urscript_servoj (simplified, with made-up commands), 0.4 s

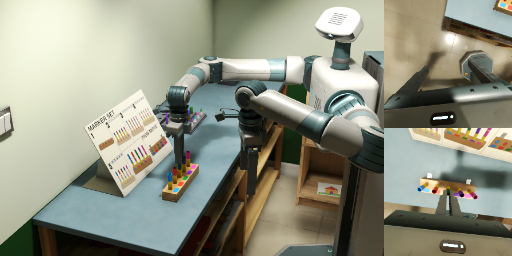R joints 90 9 -88 81 -90 91 -85, 639 35 916, 0 0 -100, -39 -92 0, 8. L joints 143 74 -123 117 110 -100 41, 445 453 1082, 0 0 -100, 0 -100 0, 128. Torso joints 651. Base. Camera 655 1699 1836, -3 -90 -43, -100 4 0
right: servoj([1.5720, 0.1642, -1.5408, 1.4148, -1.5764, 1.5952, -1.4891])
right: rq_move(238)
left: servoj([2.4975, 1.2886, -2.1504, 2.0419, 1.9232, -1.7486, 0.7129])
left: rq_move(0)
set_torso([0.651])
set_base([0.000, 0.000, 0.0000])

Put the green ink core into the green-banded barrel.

right: servoj([1.5722, 0.1632, -1.5410, 1.4130, -1.5757, 1.5964, -1.4899])
right: rq_move(210)
